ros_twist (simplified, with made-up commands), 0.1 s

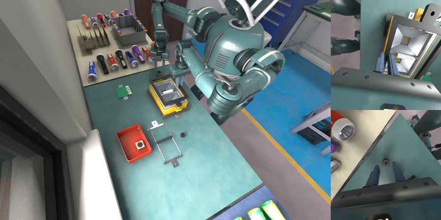R 321 -224 50, 0 -1 -100, -81 58 0, 35. L 313 5 106, 1 0 -100, 100 -1 0, 11. Base. Camera 677 506 690, -30 -52 -80, -90 44 5

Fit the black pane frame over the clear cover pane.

right_twist: {linear: {x: 0.000, y: 0.000, z: 0.000}, angular: {x: 0.00, y: 0.00, z: 0.00}}
right_gripper: {position: 0.035}
left_twist: {linear: {x: 0.010, y: 0.001, z: -0.014}, angular: {x: 0.00, y: 0.00, z: 0.00}}
left_gripper: {position: 0.000}
cmd_vel: {linear: {x: 0.000, y: 0.000}, angular: {z: 0.00}}
